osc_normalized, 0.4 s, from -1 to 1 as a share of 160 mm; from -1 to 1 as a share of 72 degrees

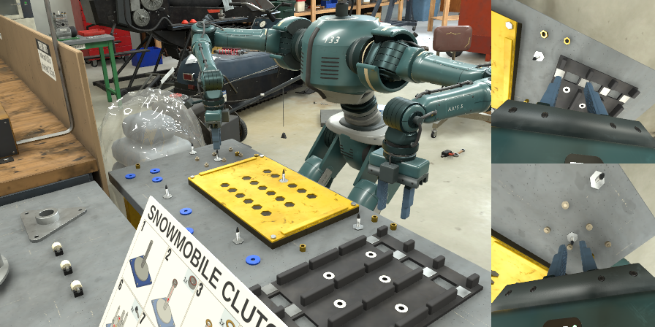R 413 -151 59, 0 0 -100, -58 -81 0, 25. L 348 513 94, 1 -1 -100, -18 98 -1, 44. Base. Camera 1050 1072 585, -47 -78 -40, -84 54 -5

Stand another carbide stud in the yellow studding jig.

[0.011, 0.000, -0.053, -0.006, -0.004, 0.000, 0.55, 0.000, 0.000, 0.000, 0.000, 0.000, 0.000, 0.20, 0.000, 0.000, 0.000]
